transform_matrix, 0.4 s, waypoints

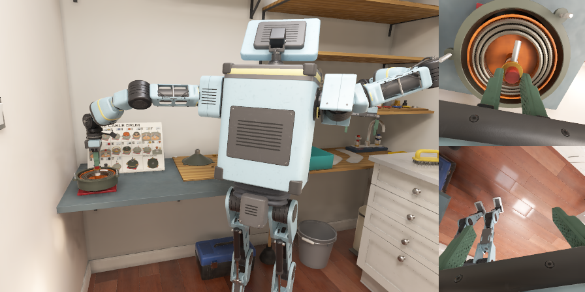R 326 -348 1117, 0 0 -100, 0 -100 0, 110. L -225 784 930, 0 0 -100, -73 -69 0, 25. Base. Camera -1114 -288 1359, 88 41 -25, 43 -90 3
right matrix: 1.000 0.000 0.000 0.326 0.000 -1.000 -0.001 -0.348 0.000 0.001 -1.000 1.117; gripper: 0.110
left matrix: 0.686 -0.727 -0.004 -0.225 -0.727 -0.686 -0.001 0.784 -0.002 0.004 -1.000 0.930; gripper: 0.025
base: 0.000 0.000 0.000

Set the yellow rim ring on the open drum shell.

right matrix: 1.000 0.000 -0.001 0.326 0.000 -1.000 -0.001 -0.348 -0.001 0.001 -1.000 1.117
left matrix: 0.704 -0.710 -0.005 -0.165 -0.710 -0.704 -0.009 0.742 0.003 0.009 -1.000 0.962
